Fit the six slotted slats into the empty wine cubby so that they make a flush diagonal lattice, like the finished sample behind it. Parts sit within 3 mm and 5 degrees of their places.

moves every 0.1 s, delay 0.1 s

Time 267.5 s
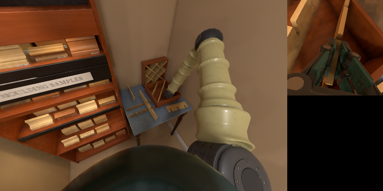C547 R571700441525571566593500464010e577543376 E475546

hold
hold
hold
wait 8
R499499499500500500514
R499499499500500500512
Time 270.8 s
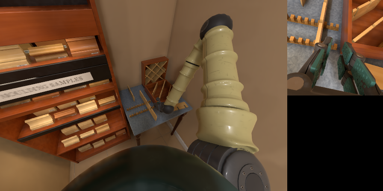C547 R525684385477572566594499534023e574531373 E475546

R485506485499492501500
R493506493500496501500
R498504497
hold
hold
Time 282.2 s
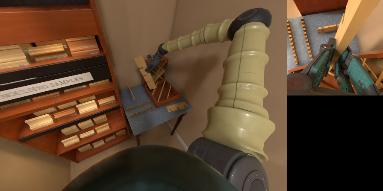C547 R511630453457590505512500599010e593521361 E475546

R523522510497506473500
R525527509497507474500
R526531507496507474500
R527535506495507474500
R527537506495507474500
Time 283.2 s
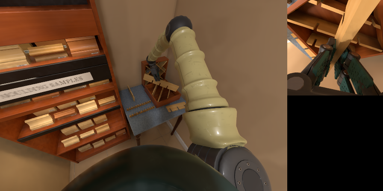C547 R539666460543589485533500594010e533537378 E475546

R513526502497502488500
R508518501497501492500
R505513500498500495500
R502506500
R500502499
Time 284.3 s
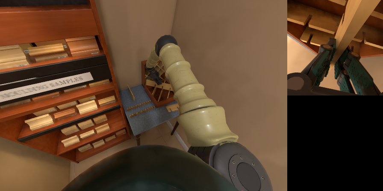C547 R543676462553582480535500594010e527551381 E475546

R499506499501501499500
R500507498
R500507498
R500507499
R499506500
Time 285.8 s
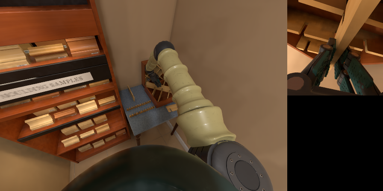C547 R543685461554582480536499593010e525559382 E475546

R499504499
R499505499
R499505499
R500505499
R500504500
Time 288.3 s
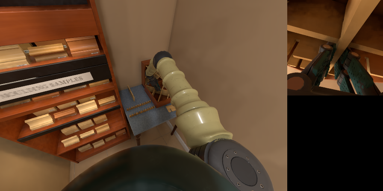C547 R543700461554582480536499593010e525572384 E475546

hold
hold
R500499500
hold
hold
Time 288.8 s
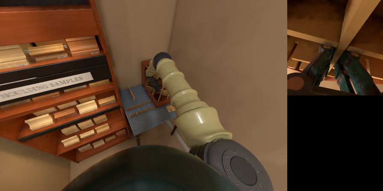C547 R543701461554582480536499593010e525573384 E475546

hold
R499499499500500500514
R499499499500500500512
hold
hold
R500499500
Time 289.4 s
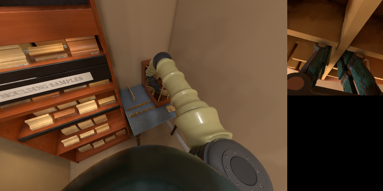C547 R543701461554582480536499593022e525573384 E475546

R500498500
R500493499
R500481499
R496470499501501502500
R486468496503503508500
R475474492506506515500
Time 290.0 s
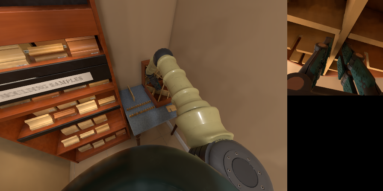C547 R542692461551584481537499593022e527561383 E475546

R466486489509508520500
R459496488510509522504
R452500487511510523500
R449500488512510523500
R446500487513510522497
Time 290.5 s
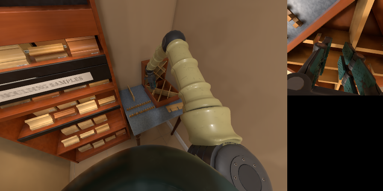C547 R521687455515599493552498586026e538542380 E475546

R444499486513510521500
R442498487514511521500
R443498488515512520500
R445498489516514518500
R447498490516515517500
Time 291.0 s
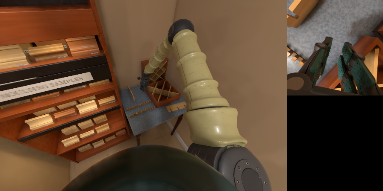C547 R491687450480596521569499572023e537533377 E475546

R451498492516515515500
R457498494516516513500
R465500495515516511500
R473502497513515509500
R481504498511512506500
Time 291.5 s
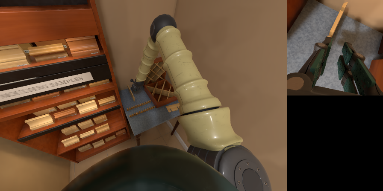C547 R468686447469579554587500550023e511531372 E475546

R489506499508508503500
R495505499504504502500
R498503500
R500502500
hold
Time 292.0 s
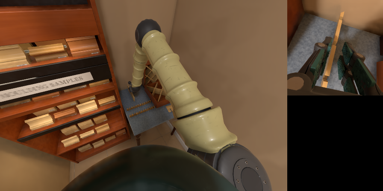C547 R464688446472572564591500541023e502534370 E475546

hold
R499502500
R500504500
R500509500
R500514500501501500500
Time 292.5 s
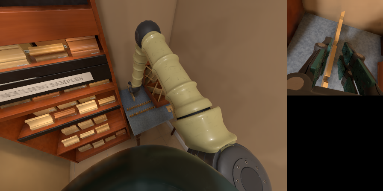C547 R464689447472572564591500541023e501536371 E475546

R500519499
R500522499500500500500
R500521500
R500517500
R500511499
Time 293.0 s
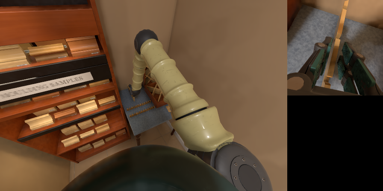C547 R464700447472572564592500540023e500546373 E475546

R499504499
hold
R500500500500500500477
hold
hold
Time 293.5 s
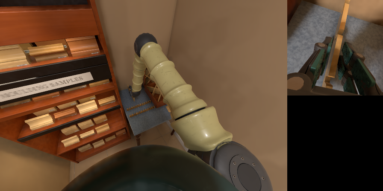C547 R464702447472571564592500540010e500547374 E475546

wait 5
R500500500
hold
hold
R500498500
R500494500
R500480499
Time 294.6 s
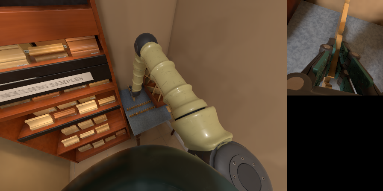C547 R464701447472572564592500540010e500546373 E475546

R503467498499498499500
R513462493493491496500
R524465486487485493500
R530469482483482490500
R531472478483482488500
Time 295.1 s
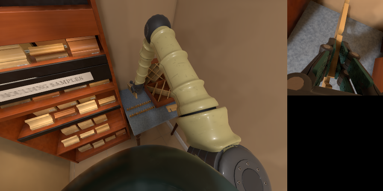C547 R471685442469581550584499553010e512531372 E475546

R530472472483483486500
R527470466483485485500
R525470461482487483500
R524472458482490481500
R522477458483492479500
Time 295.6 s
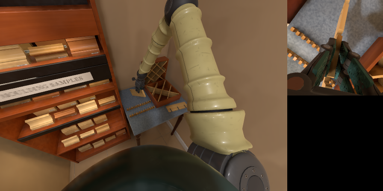C547 R486670425485598513566500575010e531512367 E475546

R520482458483493478500
R518488458483493477500
R518492460484494477500
R518497462484494477500
R518502464485494477500
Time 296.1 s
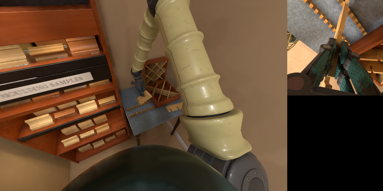C547 R497663401528594481555500583010e510505357 E475546

R517508467486494477500
R515513471488494479500
R513519477490495482500
R511522482492496486500e470534505
R507521489495497491500e481528506
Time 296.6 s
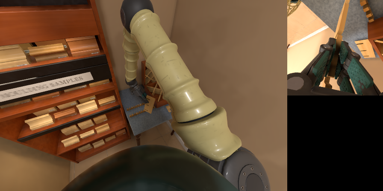C547 R505671387560573468547500588010e489519357 E475546

R503516495498498495500e490518504
R501509497e495510503
R500504498
hold
hold
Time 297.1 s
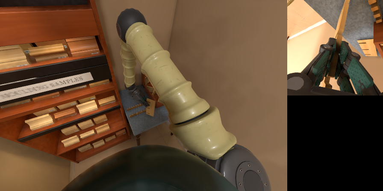C547 R506676385564570468545500589010e486525359 E475546

hold
R500502500
R500505500
R500507500
R500507500
R500505500
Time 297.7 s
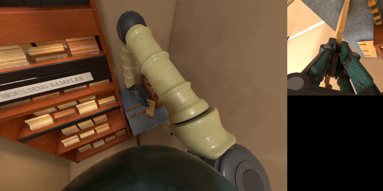C547 R506679385564570468545500589010e485527360 E475546

R500503499500500501514
R501503499500500501506
R501503500
hold
hold
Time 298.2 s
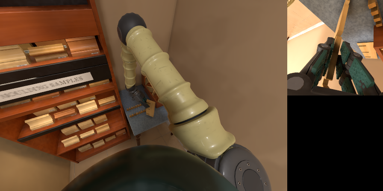C547 R506680385564570467545500589016e486528360 E475546

R500497499501500502500
R501494499503500505500
R504488498506500511500
R507482496508500517500
R508480495510500521500
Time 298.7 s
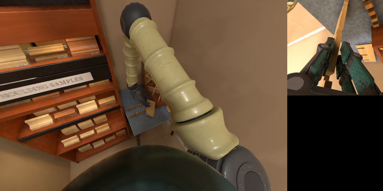C547 R508675384552581474545500589016e494516358 E475546

R508482495512500524500
R508486496512500525500
R508489496512500524500
R508493496512500524500
R508495496512500525500
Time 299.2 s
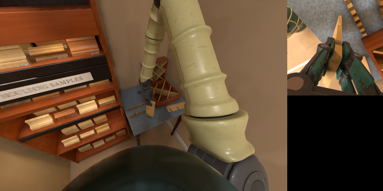C547 R511669382515599493545500589016e517498354 E475546

R508497496512500525500
R508499496511500524500
R508502496511500524500
R508504496511500523500
R507506496511500522500
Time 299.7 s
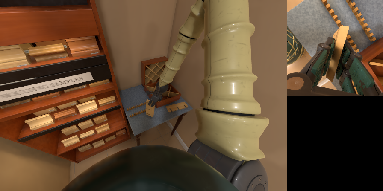C547 R515668380467593517545500589016e563498356 E475546

R507508497510500520500
R507510497509500518500
R506511497508500517500
R506512497508500516500
R506514497507500514500
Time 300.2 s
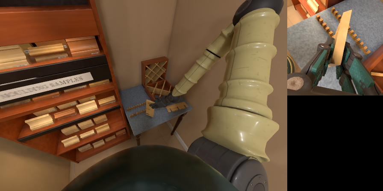C547 R518673378439573531545500589016e602520356 E475546

R505515498506500512500e551548493
R504514499505500510500e542544492
R503511498504500508500e532535492
R502509498503500506500e522526494
R501506499e513516496
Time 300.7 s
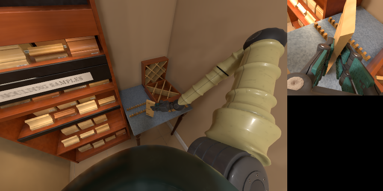C547 R520679377427558537545500589016e621541352 E475546

R500502500501500501484e506507498
hold
hold
R500500499
hold
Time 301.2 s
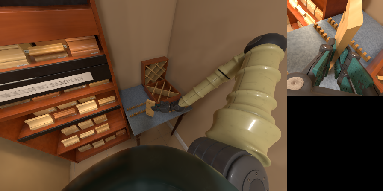C547 R521680377427557538545499589010e623543352 E475546

hold
R500498500
R499495500
R499486499
R500477500500500499500
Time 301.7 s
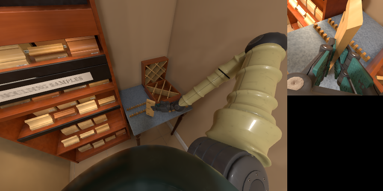C547 R521678377427557537545499589010e623542351 E475546

R500468506498499496500
R500465512495498491500
R501471522492497484500
R502481530490497478500
R504489533489498475500
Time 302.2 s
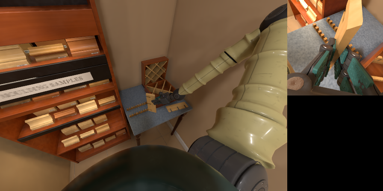C547 R522663385437572529542500591010e616520346 E475546

R507493534490499474500
R509495534490500474500
R509497534489500474500
R509499535489500474500
R509501536489500474500
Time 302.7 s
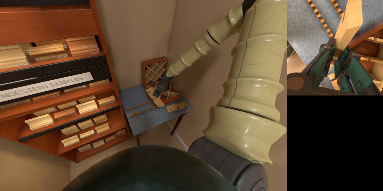C547 R527660403478597510541500591010e592505351 E475546

R509504537490500474500
R509507539490499475500
R508510541490499475500
R508514541490498475500
R507518539491497477500
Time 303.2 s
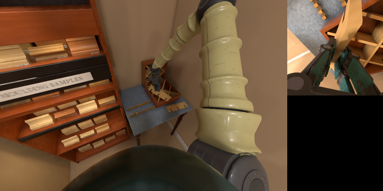C547 R533664424524596489540500592010e562511365 E475546

R505520536493497480500
R504519529495497485500
R503517521497498489500
R502514513498498493500
R500511508499498496500
